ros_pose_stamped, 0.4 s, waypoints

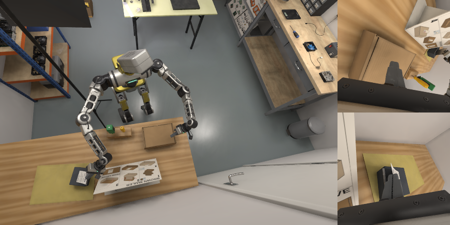R 615 -522 158, 23 -80 -56, -37 -60 71, 0. L 586 132 146, 1 -67 -74, 1 -74 67, 0. Base. Camera 742 -142 1377, -26 25 -93, 42 90 13
right_pose: {position: {x: 0.6150, y: -0.5218, z: 0.1583}, orientation: {x: 0.874, y: -0.117, z: 0.190, w: 0.431}}
right_gripper: {position: 0.0003}
left_pose: {position: {x: 0.5863, y: 0.1320, z: 0.1462}, orientation: {x: 0.933, y: 0.007, z: 0.004, w: 0.360}}
left_gripper: {position: 0.0000}
base: {forward: 0.0000, left: 0.0000, turn_left: 0.000}

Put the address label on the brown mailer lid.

right_pose: {position: {x: 0.6082, y: -0.4749, z: 0.2279}, orientation: {x: 0.881, y: -0.055, z: 0.220, w: 0.416}}
right_gripper: {position: 0.0002}
left_pose: {position: {x: 0.5864, y: 0.1320, z: 0.1458}, orientation: {x: 0.933, y: 0.007, z: 0.004, w: 0.360}}
base: {forward: 0.0001, left: -0.0001, turn_left: 0.000}
